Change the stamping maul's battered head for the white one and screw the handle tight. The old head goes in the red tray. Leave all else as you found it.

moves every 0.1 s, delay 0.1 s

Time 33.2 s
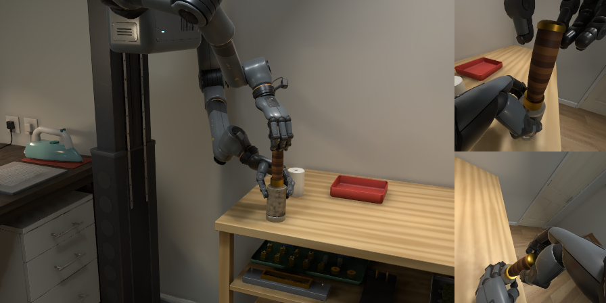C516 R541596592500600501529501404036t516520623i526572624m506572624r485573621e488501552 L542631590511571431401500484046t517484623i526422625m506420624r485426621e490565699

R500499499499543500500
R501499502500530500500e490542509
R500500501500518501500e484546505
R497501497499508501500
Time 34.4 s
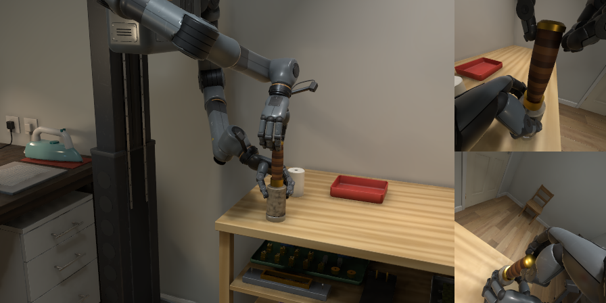C516 R540596591500600500461500408028t517524624i526569624m506568625r485569621e486520558 L542631590511571431401500484046t517484623i526422625m506420624r485426621e490565699

R500500499500494500500i500497500m500495500r500496500
R500500500500486500500i500496500m500495500r500496500
R500501501500476500500m500499500r500496500
R500501501500464500500i500496501r500496500
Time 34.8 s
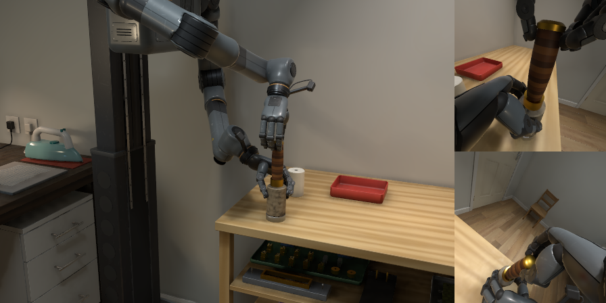C516 R540596590500600500472500404025t517522624i525565624m506562625r486564621e486519557 L542631590511571431401500484046t517484623i526422625m506420624r485426621e490565699

R500500501500454500500t501509499i500498499m500498499r500495500e492476477
R499500501500449500500t502520496i499492497m500494498
R499500501500448500500t503529491i499486494m500491496e486472474 Lt504454483i498527493m500516496r500506499
R498500501500447500500t502527491i499484494m500490496e483471474
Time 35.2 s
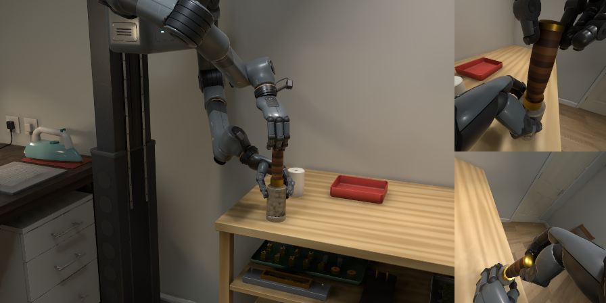C516 R540596591500600500536500407022t518525624i525565625m506562625r486559621e483510548 L542631590511571431401500484046t517484623i526422625m506420624r485426621e490565699

R498500501501447500500t501527491i498482494m500488496r500498500e481471476
R498500501501448500500
R498501501501448500500e479475481
R498501500501447501500m500488495
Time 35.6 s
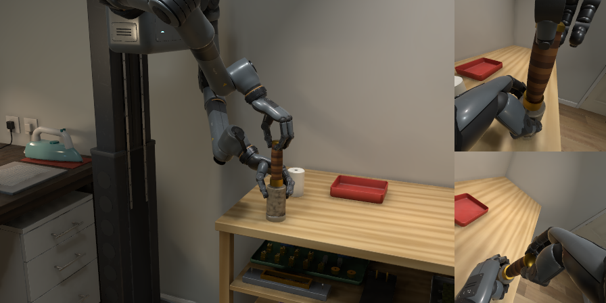C516 R540596591500600499592500461021t517526623i525565625m506562625r487557621e475498537 L542631590511571431401500484046t517484623i526423625m506420624r485426621e490565699

R499501500501448501500
R499501499502448501500
R499501499501447501500
R499501498501448501500
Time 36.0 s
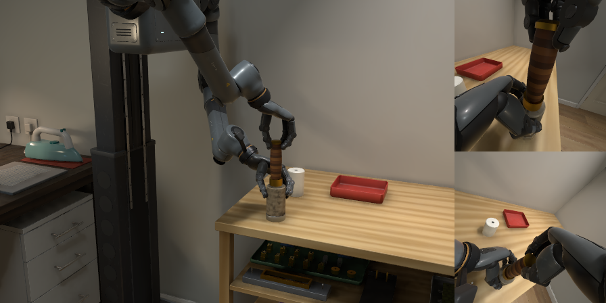C516 R540596591500600499592500539021t516526623i525564625m506562625r487556621e469489533 L542631590511571431401500484046t517484623i526423625m506420624r485426621e490566699

R500501498501448502500e518497511
R500501498501447502500
R500501498500448501500
R501501498500448501500
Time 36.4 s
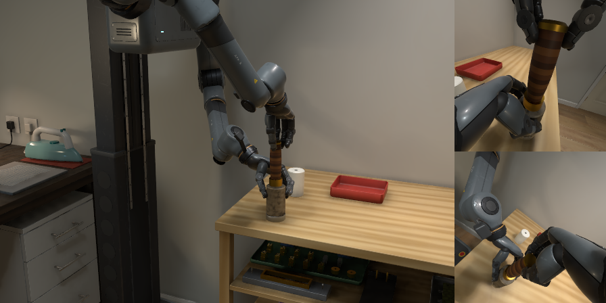C516 R540596591501600500535500594021t515526623i525564625m506562625r487556621e476488538 L542631590511571431401500484046t517484623i526423625m506420624r485426621e490565699

R502501498500448502500t505527491
R502501499499448501500
R502501499499448501500
R502501499499448501500e523519538
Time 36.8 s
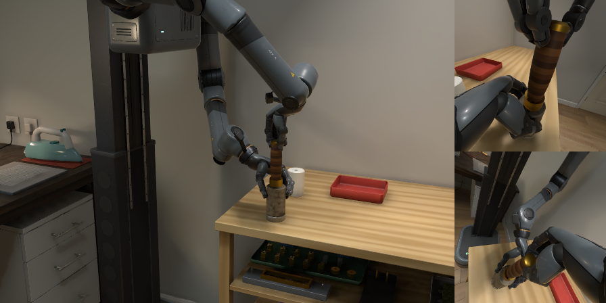C516 R540596591501600501457500591021t516526623i525564625m506562625r487556621e489493551 L542631590511571431401500484046t517484623i526423625m506420624r485426621e490565699

R502501500499448501500
R502501500499456501500e513512531
R502501500499467500500e507510519
R501501499499481500500
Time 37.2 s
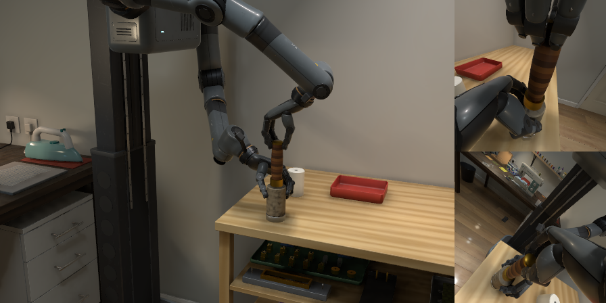C516 R541596591500600501407499537021t516526623i525564625m506562625r487556621e497500566 L542631590511571431401500484046t517484623i526423625m506420624r485426621e490565699

R500501498499493500500t505526491
Rt505525492i499484494
Rt505527491i499483494
R501501500t504525492i499484494m500489495
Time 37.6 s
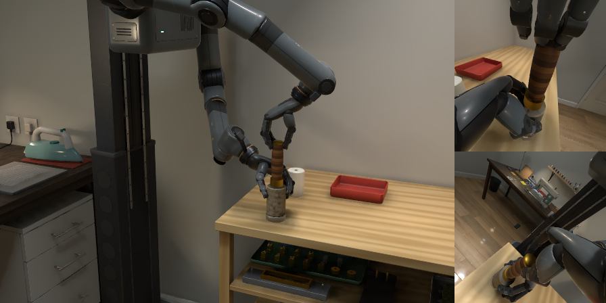C516 R541596591500600500402500520021t516526623i525564625m506562625r487556621e498501568 L542631590511571431401500484046t517484623i526423625m506420624r485426621e490565699

R501501501500505500500t502511497i499493498m500495498
R500501501500511500500t500499500i500501500m500501500
R499501501500523500500r500501500
R499501500500537500500t501499500i500502500m500502500r500502500
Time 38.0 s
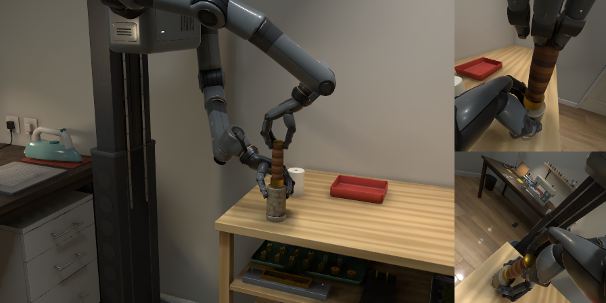C516 R541596591500600500404500527023t515525623i525565625m506563625r487556621e497501567 L542631590511571431401500484046t517484623i526423625m506420624r485426621e490565699

R499500499500547500500t501499500i500503500m500502500r500503500
R499500499500554499500t501497500i500504500m500503500r500505500
R499499501501557499500t501495500i501506500m500509499r499513500
R499499502501558499500t501497500m500509499r499513500
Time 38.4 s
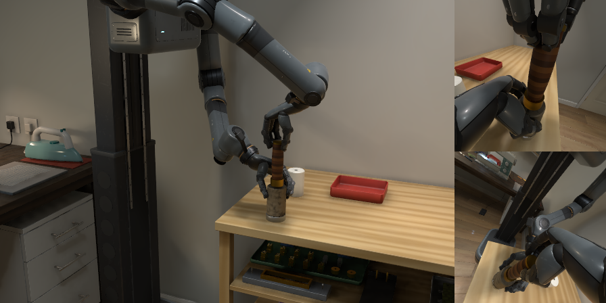C516 R540596591500600499439501580029t516522624i525568625m506567626r486559621e490500553 L542631590511571431401500484046t517484623i526423625m506420624r485426621e490565699

R500499502501558500500t501500500m500506499
R500499502501558500500m500501500 Lt505454482i498527493r499506499
R500498502501558499500m500498500
R501498502501558499500t500501500r500501500
